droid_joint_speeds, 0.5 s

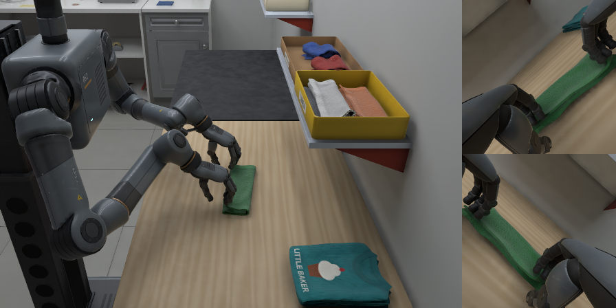R joints 16 41 -60 126 -7 -80 71, 455 -64 43, 10 0 -100, 99 4 10, 29, tips 17 24 124, 26 69 125, 6 69 125, -15 70 121. L joints 1 37 -40 127 1 -69 43, 474 118 41, 8 -1 -100, -98 20 -8, 28, tips 17 -24 123, 26 -69 125, 6 -69 124, -15 -70 121. Torso joints 680. Base. Camera 477 -1061 782, 1 86 -51, 100 -1 0

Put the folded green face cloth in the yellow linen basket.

[0.04, 0.00, 0.01, 0.09, 0.04, -0.09, -0.04, 0.66, 0.000, -0.002, 0.000, 0.000, 0.004, 0.000, 0.000, 0.004, 0.000, 0.000, 0.004, 0.000, 0.03, 0.01, 0.01, 0.09, 0.04, -0.07, -0.03, 0.66, 0.000, 0.003, 0.000, 0.000, -0.002, 0.000, 0.000, -0.004, 0.000, -0.001, -0.005, 0.000, 0.000, 0.000, 0.000, 0.000]
